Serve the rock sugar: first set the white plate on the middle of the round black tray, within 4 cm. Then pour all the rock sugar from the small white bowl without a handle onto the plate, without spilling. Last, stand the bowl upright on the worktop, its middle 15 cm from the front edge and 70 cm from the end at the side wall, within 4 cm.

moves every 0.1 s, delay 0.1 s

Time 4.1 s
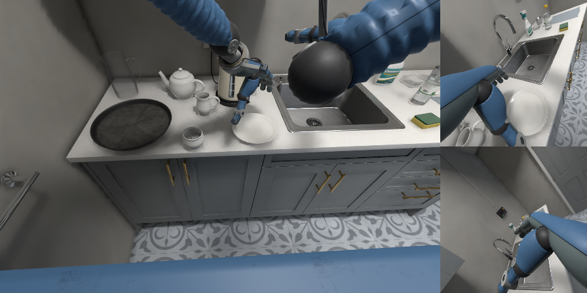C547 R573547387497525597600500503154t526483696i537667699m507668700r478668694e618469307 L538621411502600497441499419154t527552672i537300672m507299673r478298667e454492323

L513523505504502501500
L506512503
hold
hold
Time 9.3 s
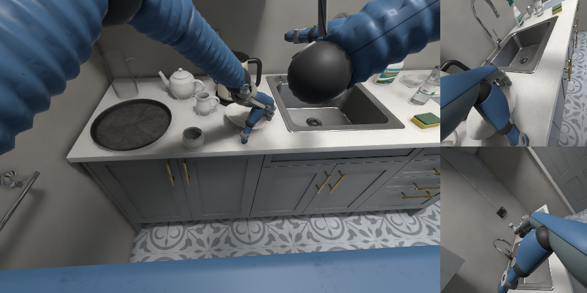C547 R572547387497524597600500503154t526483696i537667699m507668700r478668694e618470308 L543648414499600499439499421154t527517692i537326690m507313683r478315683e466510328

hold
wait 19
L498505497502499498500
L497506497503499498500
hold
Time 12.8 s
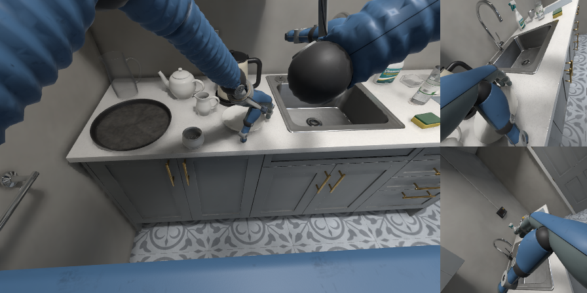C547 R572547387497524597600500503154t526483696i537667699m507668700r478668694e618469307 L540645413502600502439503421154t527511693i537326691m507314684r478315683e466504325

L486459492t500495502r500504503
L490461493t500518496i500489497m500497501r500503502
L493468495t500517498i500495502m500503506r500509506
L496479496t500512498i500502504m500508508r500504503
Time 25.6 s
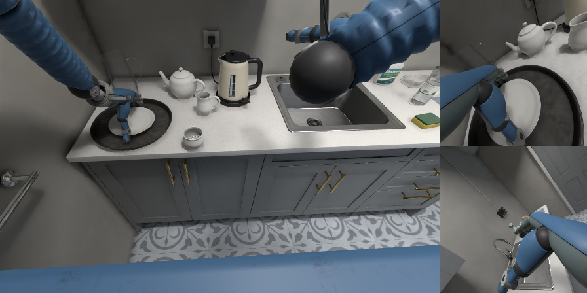C547 R573546387497524597600500503154t526483696i537667699m507668700r478668694e619469307 L406648423500600502506502400154t526543677i537306678m507306680r478305674e417494325

Lm500499500
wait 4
L501499499
L502499499
hold
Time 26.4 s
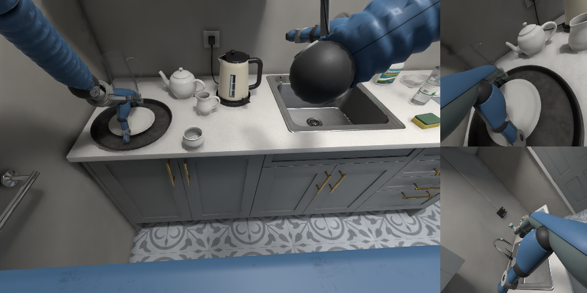C547 R573546387497524597600500503154t526483696i537667699m507668700r478668694e620469307 L407649423500600502506502400154t527545677i537306678m507305680r478305674e417494325

hold
hold
hold
L500489499
L500479498
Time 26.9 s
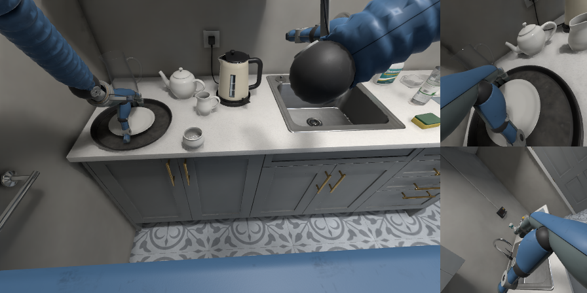C547 R573546387497524597600500503154t526483696i537667699m507668700r478668694e619469307 L407649423500600502506502400154t527545677i537306678m507305680r478305674e417494325

L500465497
L501454495
L502445491
L503440487
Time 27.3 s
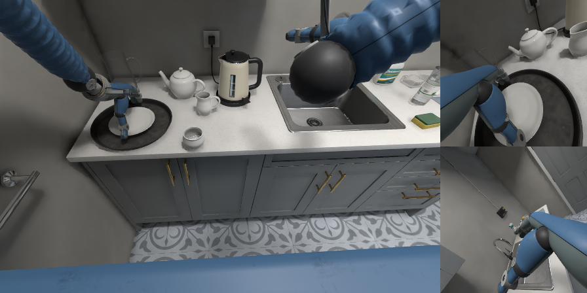C547 R573546387497524597600500503154t526483696i537667699m507668700r478668694e620469307 L407640423500600503506503400154t527545677i537306678m507305680r478305674e416488322

L503442485
L503448486
R500499499 L503459488
L502469491
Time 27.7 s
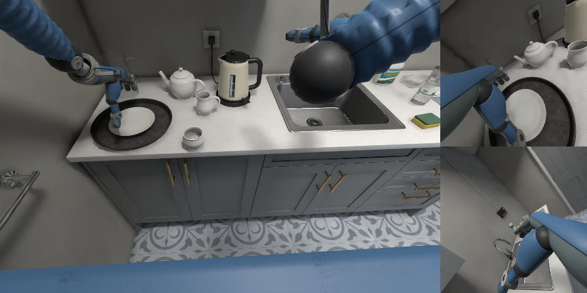C547 R573546387497524597600500503154t526483696i537667699m507668700r478668694e619469307 L407623419499600504506504400154t527545677i537306678m507305680r478305674e414474312

L502481494
hold
L501495498
hold
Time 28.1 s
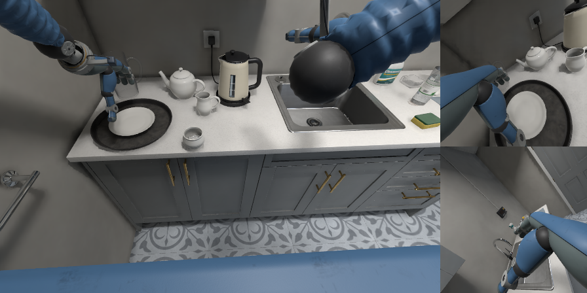C547 R573546387497524597600500503154t526483696i537667699m507668700r478668694e619469307 L408615417499600503506503400154t527545677i537306678m507305680r478305674e411469307

hold
Lt500499501i500501502
Lt500495506i501508508m500504503r499514505
Lt502487512i503516514m502513510r499568507
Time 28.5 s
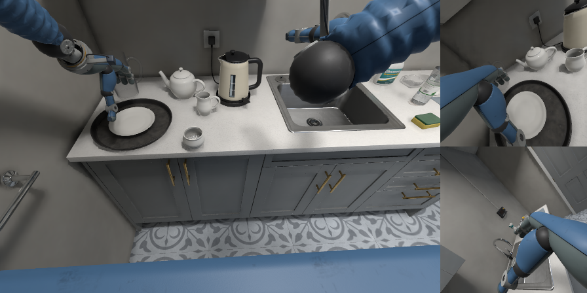C547 R573546387497524597600500503154t526483696i537667699m507668700r478668694e620469307 L408615417500600502506502400154t527544678i537306680m507305680r478305674e410469307

Lt500480515i504519515m503514513r501615472
Lt497480511i503519511m503518513r504602437
Lt501487506i502512506m502515510r498552436
Lt500494502i500506502m501511505r502513468
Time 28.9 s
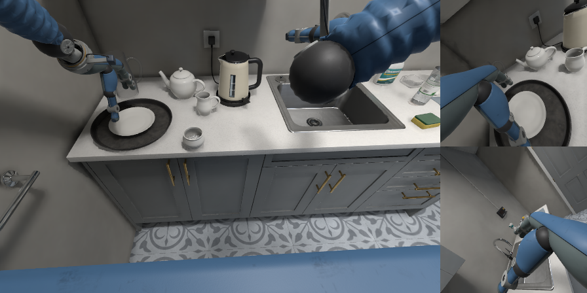C547 R573546387497524597600500503154t526483696i537667699m507668700r478668694e620469307 L408615417500600502506502400154t526523694i541326696m510321694r479423646e409469307

Lt501498501m500505502r502502489
Lr501500492
hold
hold
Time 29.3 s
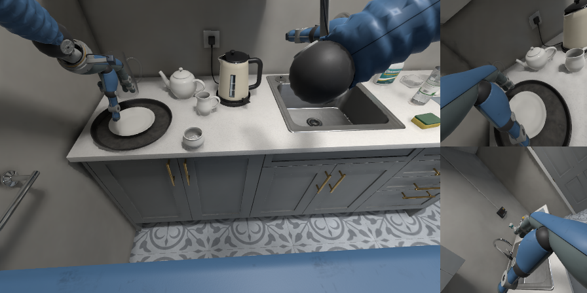C547 R573546387497524597600500503154t526483696i537667699m507668700r478668694e619469307 L408615417500600502506502400154t527518696i541338700m511332699r481436610e410469307

L503500498500500499500
L506504498501500497500
L510508497502500495500
L514512496503499493500e496513511
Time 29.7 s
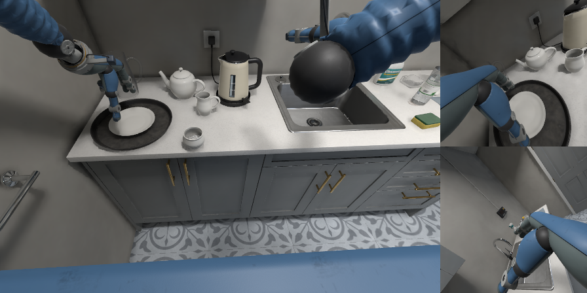C547 R573546387497524597600500503154t526483696i537667699m507668700r478668694e619469307 L408615417501600503506503400154t527518696i541338700m511332699r482435606e409470307

L519516495505499490500e499514513
L524519493505499487500e500516515
L528521490505498485500
L532522486505498482500e498521516
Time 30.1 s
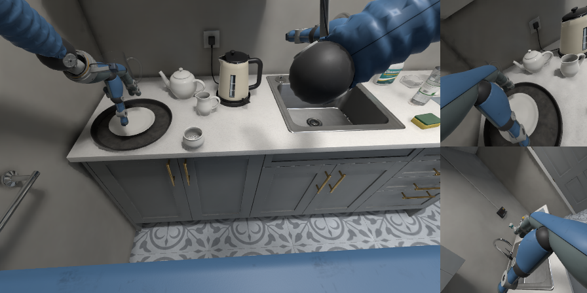C547 R573547387497524597600500503154t526483696i537667699m507668700r478668694e619470307 L414620417510599507507507400154t527517696i541338700m511332699r482435606e410472309

L535521483505498480500e498521516
L537519479505498478500e496523517
L538517475504497476500e496524517
L539514472503497475500e496525517
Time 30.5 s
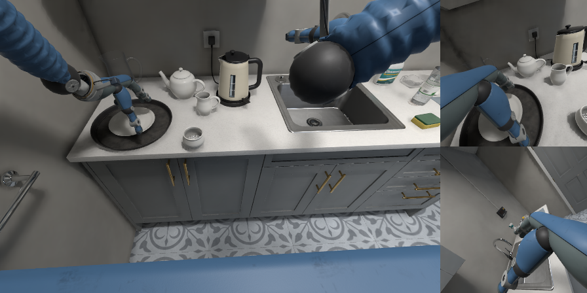C547 R573547387497525597600500503154t526483696i537667699m507668700r478668694e619469307 L425627413530595514511511401154t527517696i541338700m511332699r482435606e411477313

L538511469501497474500e497526517
L536506468501498473500e496525516
L534502466500498473500e496524515
L531498466499498474500e497524514
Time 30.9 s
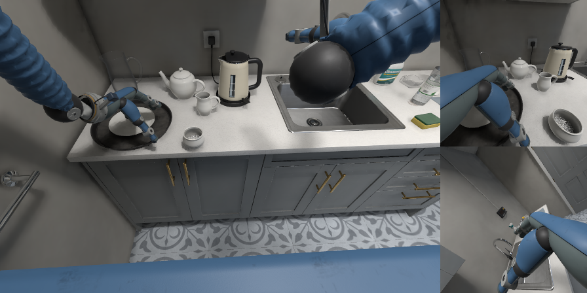C547 R573546387497525597600500503154t526483696i537667699m507668700r478668694e619469307 L439630404553583519518511402154t527517696i541338700m511332699r482435606e412483318

L527495467499499475500e498522513
L523493470498499477500e499521512
L519492473498499479500e499519511
L515491477498499482500e499517509
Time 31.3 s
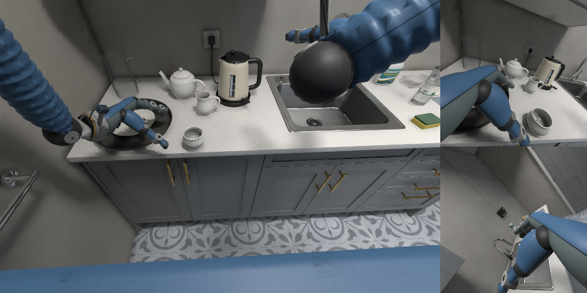C547 R573546387497525597600500503154t526483696i537667699m507668700r478668694e619469307 L449628394572566521523506403154t527517696i541338700m511332699r482435606e412488321

L512492480499500486500e499514508
L508493485499500489500e499512506
L505495490e500510505
hold
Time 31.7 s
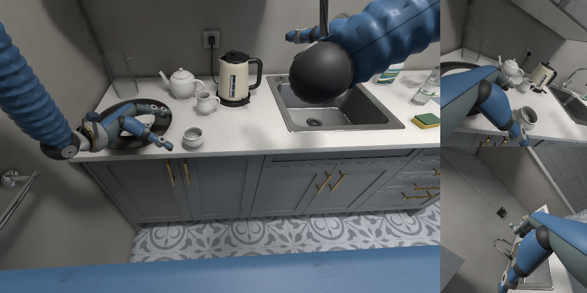C547 R573547387497524597600500503154t526483696i537667699m507668700r478668694e619470307 L454625388582553522525502403154t527517696i541338700m511332699r482435606e412492324

hold
hold
hold
hold
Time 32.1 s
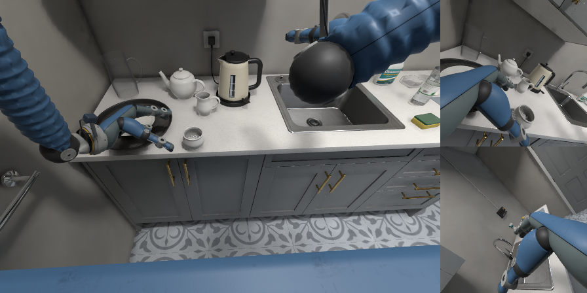C547 R573547387497524597600500503154t526483696i537667699m507668700r478668694e619470307 L454625387584550522525500403154t527517696i541338700m511332699r482435606e412493324

L507503501t500495501i501502499m500506500
L516509503t500489501i501508499m500513500
L528517505t500488501i501510499m500513500
L536523507t500488501i500511500m500513501
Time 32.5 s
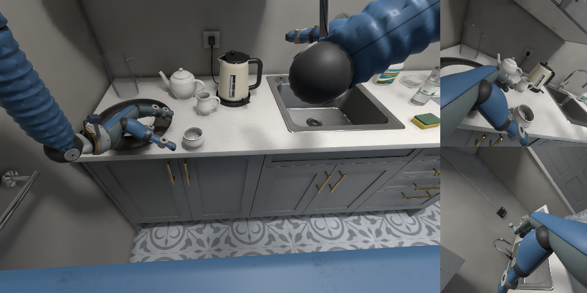C547 R573547387497525597600500503154t526483696i537667699m507668700r478668694e619470307 L458628388584550521525500403136t527507698i542346699m511344699r482435606e414495326

L538525507500500500500t500492500i500506500m500511500
L535524507t500495500i500506500m500505500
L529523505t500494500i500505500m500505500e520526513
L523521504t500497500i500505500m500504500r500500499e519526512
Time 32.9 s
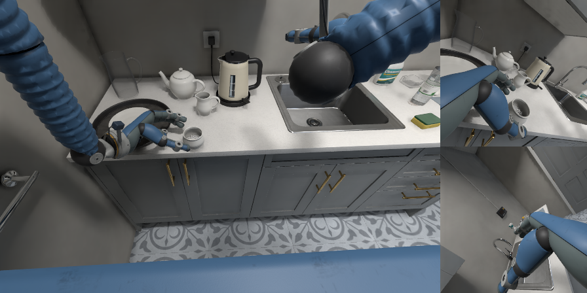C547 R573547387497525597600500503154t526483696i537667699m507668700r478668694e619470307 L468635391584550521524500403119t527498698i542354699m511353700r482435606e419501329

L518519503i500503500m500503500r500500501
L514516502t500496500i500503500m500502500r500500499
L509510501t500488501i500506501m500506500r500499496
Lt500499500i500501500m500501500r500499500
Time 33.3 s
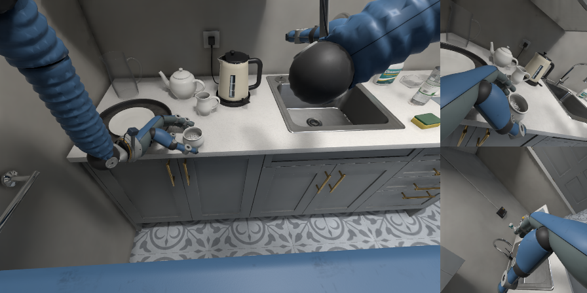C547 R573547387497525597600500503154t526483696i537667699m507668700r478668694e619470307 L474642392584550521524500403105t527491699i542360700m511359700r482435605e424509332

Li500497500m500498500r500500502
L500499499t500501499i500503500m500504500
Lt500490500i500512500m500512500
Lt500489500i500511500m500512500
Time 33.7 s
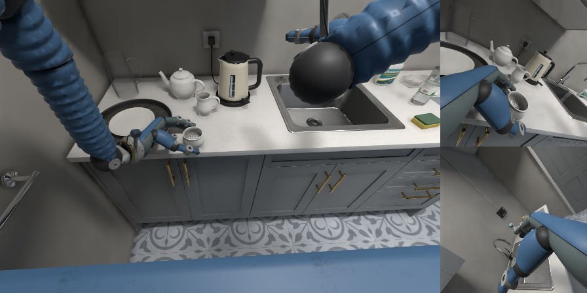C547 R573547387497524597600500503154t526483696i537667699m507668700r478668694e619470307 L475642392584550521524500403103t527490698i542362700m511362700r482435606e424509333

Lt500489500i500511500m500512500
Lt500491500i500512500m500512500
Lt500499500i500505500m500499500
Lt500492499i500501499m500503498r500500498
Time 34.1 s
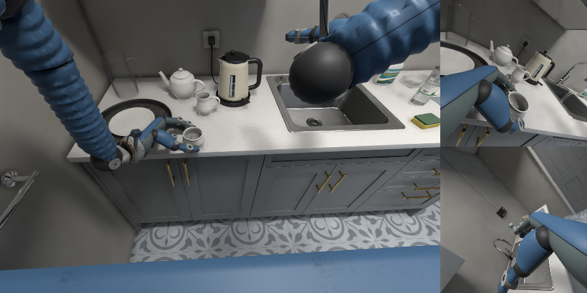C547 R573547387497524597600500503154t526483696i537667699m507668700r478668694e619470307 L475642392584550521524500403081t527482698i542376700m511374700r482435606e424509333

Lt501481498i499505499m500507498r500500495
Lt501473496i499510498m500512497
Lt501475497i499511499r500500495
Lt501472496i499515498m500516497r500500495
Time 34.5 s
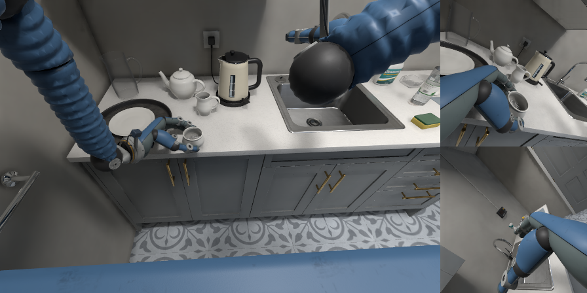C547 R573547387497524597600500503154t526483696i537667699m507668700r478668694e619470307 L475642392584550521524500403078t527478698i542375699m511373699r482435602e424509333

Lr500499495
Lr500499496
Lr500499496
Lr500499496
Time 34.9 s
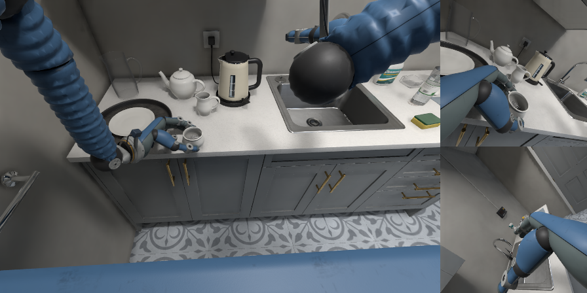C547 R573547387497524597600500503154t526483696i537667699m507668700r478668694e619470307 L475642392584550521524500403078t527479698i542376699m511374699r482434595e424509333

hold
Lr500498497
hold
hold
L499498499
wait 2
L499491499
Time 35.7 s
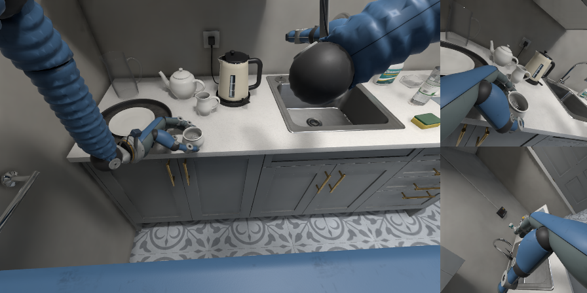C547 R573547387497524597600500503154t526483696i537667699m507668700r478668694e619470307 L475642392584550521524500403078t527479698i542376699m511374699r482431590e424509333

L499483499
L499473499
L499467499
L499466499
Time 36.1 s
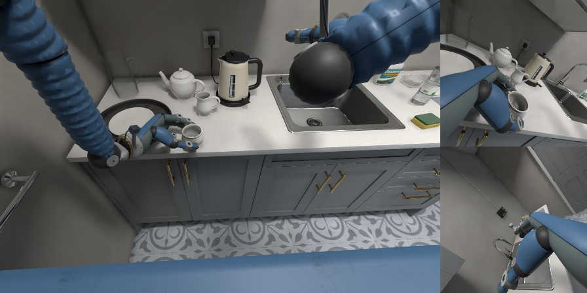C547 R573547387497524597600500503154t526483696i537667699m507668700r478668694e619470307 L475636392584550521525500403078t526479698i542376699m511374699r482431590e424503330

L500469499
L500478499
hold
hold
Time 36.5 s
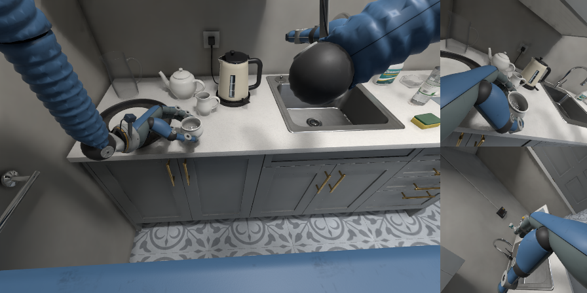C547 R573547387497524597600500503154t526483696i537667699m507668700r478668694e619470307 L475629392584551521525500403078t526479698i542376699m511374699r482431590e424496328

Lt503472496
hold
hold
L490496502500499502500e504498499
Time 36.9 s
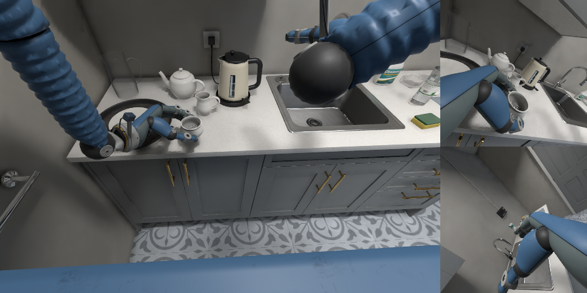C547 R573547387497525597600500503154t526483696i537667699m507668700r478668694e619470307 L475629392584550521525500403078t526479698i542376699m511374699r482431590e424496327

L480494507499498505500
L464492513498496510500
L453490518498495514500
L443488523497494517500
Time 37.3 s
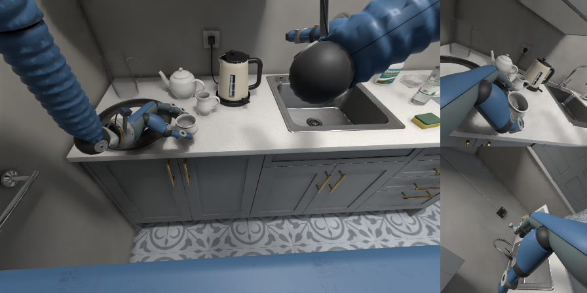C547 R573546387497524597600500503154t526483696i537667699m507668700r478668694e619469307 L466627396579557523528500404078t526479698i542376699m511374699r482431590e425491325

L437487526497493520500e516475486
L434487527497493521500e520478488
L433489528497494523500
L433490528497496524500
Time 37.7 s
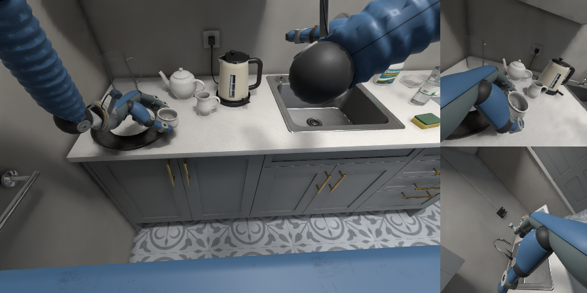C547 R573547387497524597600500503154t526483696i537667699m507668700r478668694e619470307 L445626404563573524533503406078t526479698i542376699m511374699r482431590e429482320

L434492530497498525500
L434494529496500525500e516502501
L434495530496501526500e515507504
L435496530497502527500
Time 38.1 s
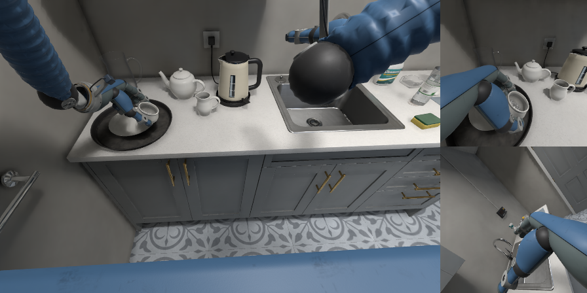C547 R573547387497524597600500503154t526483696i537667699m507668700r478668694e619470307 L426625413545587521532506406078t527479698i542376699m511374699r482431590e431480319

L438497529497504527500
L448498526499506526500t504472496
L461499521500509525500
L479501515502513523500
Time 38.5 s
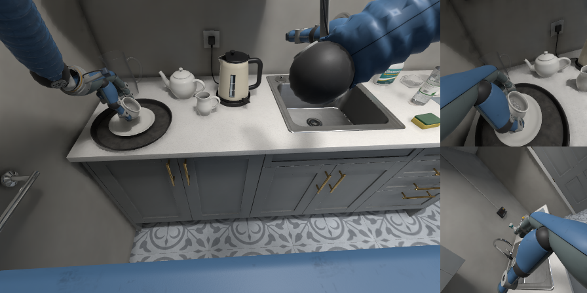C547 R573546387497524597600500503154t526483696i537667699m507668700r478668694e620469307 L404626422518597514523510403078t528479698i542376699m511375699r482431590e434483320

L493501511503516521500
L503502508503518520500
L507503506503519519500
L508503506502519518500t501472496e520518508
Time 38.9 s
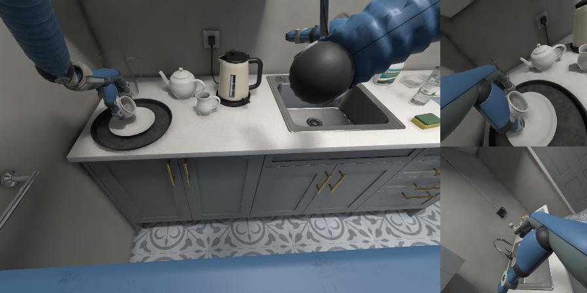C547 R573546387497525597600500503154t526483696i537667699m507668700r478668694e619469307 L401627425502599514504514401078t529479698i542376699m511375699r482431590e441487322

L508504505502519518500e511515507
L508504504502519517500e502510505
L507504503503519517500e497507504
L508504501505519517500e498507504
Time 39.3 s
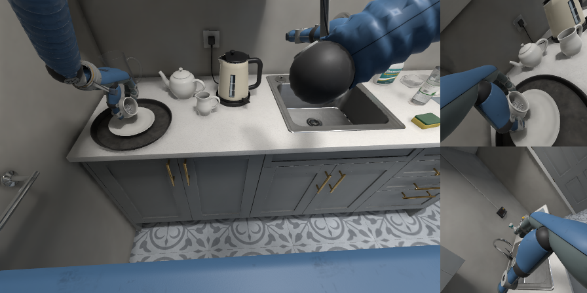C547 R573546387497525597600500503154t526483696i537667699m507668700r478668694e619469307 L403629427485597518480515403078t529479698i542376699m511375699r482431590e447491324

L509504499507518517500e502507504
L510504496509517517500t500472496e505509504
L511504495510517516500e506510505
L511505495510517517500e503511505
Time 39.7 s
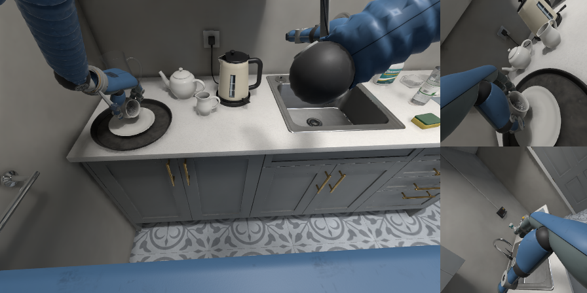C547 R573546387497524597600500503154t526483696i537667699m507668700r478668694e619469307 L405630428472591529458516411078t528479698i542376699m511375699r482431590e449491324

L509505495510517517500e499511506
L508506495510516517500e497511506
L507505495510516516500e497512507
L506503493510514515500e495512507
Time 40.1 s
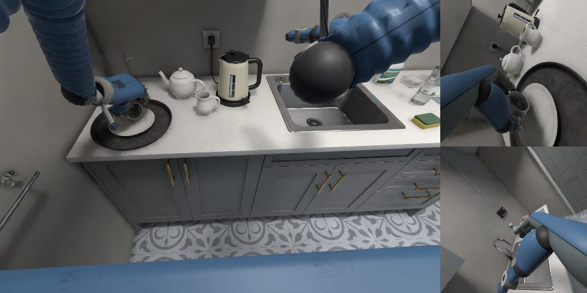C547 R573547387497525597600500503154t526483696i537667699m507668700r478668694e619469307 L407632428461579548438516423078t528479698i542376699m511375699r482431590e452494325

L505501492510512513500e493511507
L503500491511511512500e489510507
L501498491512510512500e486510507
L499498491512509512500e481511508
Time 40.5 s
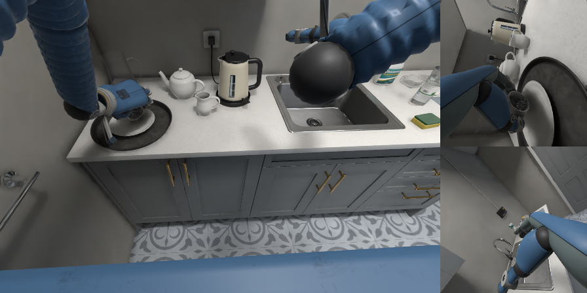C547 R573547387497524597600500503154t526483696i537667699m507668700r478668694e619469307 L409632427458568560427514433078t528479698i542376699m511375699r482431590e451496326

L497498490512509511500t499472496e479513509
L495499490512508510500e483516510
L493500490511507510500e488522511
L491500490511506509500
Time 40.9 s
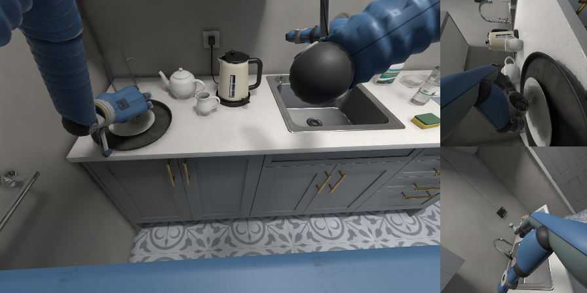C547 R573547387497524597600500503154t526483696i537667699m507668700r478668694e619470307 L408631425457553573419513442078t527479698i542376699m511375699r482431590e446499328

L490499490512506509500
L490500489512506509500
L489500489513505510500
L489501489513504510500
